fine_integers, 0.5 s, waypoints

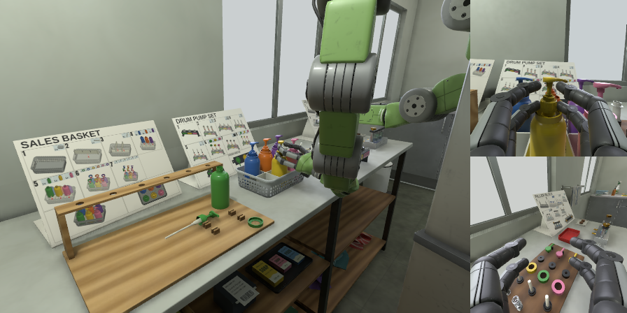R 655 -347 1062, 80 -55 -25, -57 -82 0, 68, tips 19 -42 147, 18 42 147, -18 42 147, -18 -42 147. L 492 32 996, 91 33 25, 34 -94 0, 22, tips 18 19 147, 18 -19 146, -18 -19 147, -18 20 146. Base. Camera -284 589 1276, 86 -40 -31, -42 -91 0
65478,-34664,106213,21293,-6620,16556,6776,1885,-4212,14666,1842,4164,14680,-1842,4225,14678,-1842,-4205,14659,49184,3235,99585,-17551,-3086,-22556,2183,1807,1852,14667,1842,-1931,14637,-1842,-1926,14651,-1842,1990,14648,0,0,0

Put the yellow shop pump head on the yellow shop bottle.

65471,-34677,106202,21285,-6608,16554,6788,1882,-4243,14618,1842,4163,14685,-1842,4259,14674,-1842,-4235,14676,49174,3245,99554,-17558,-3086,-22547,5040,1807,3590,14672,1842,-3575,14639,-1842,-2631,14398,-1842,2717,14478,3,-2,-1
